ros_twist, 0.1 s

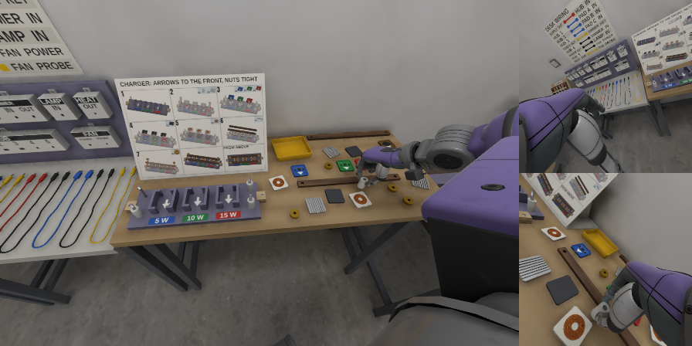R 298 -495 57, -1 0 -100, 100 -6 -1, 6, tips 15 31 124, 16 60 126, 7 44 65, -10 41 57. L 239 360 377, 0 0 -100, -100 0 0, 96, tips 15 12 123, 21 -106 124, 4 -106 125, -13 -107 122. Base. Head -32 49. Camera 148 -41 502, 56 -35 -75, -53 -85 0

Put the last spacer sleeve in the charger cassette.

right_twist: {linear: {x: 0.146, y: 0.166, z: 0.018}, angular: {x: 0.00, y: 0.00, z: 0.00}}
right_gripper: {position: 0.000}
right_thumb: {thumb_x: 0.000, thumb_y: 0.000, thumb_z: 0.000}
right_index: {index_x: 0.000, index_y: 0.000, index_z: 0.000}
right_middle: {middle_x: 0.000, middle_y: 0.000, middle_z: 0.000}
right_ring: {ring_x: 0.000, ring_y: 0.000, ring_z: 0.000}
left_twist: {linear: {x: 0.000, y: 0.000, z: 0.000}, angular: {x: 0.00, y: 0.00, z: 0.00}}
left_gripper: {position: 0.096}
left_thumb: {thumb_x: 0.000, thumb_y: 0.000, thumb_z: 0.000}
left_index: {index_x: 0.000, index_y: 0.000, index_z: 0.000}
left_middle: {middle_x: 0.000, middle_y: 0.000, middle_z: 0.000}
left_ring: {ring_x: 0.000, ring_y: 0.000, ring_z: 0.000}
cmd_vel: {linear: {x: 0.000, y: 0.000}, angular: {z: 0.00}}
head: {pan: 0.00, tilt: 0.00}
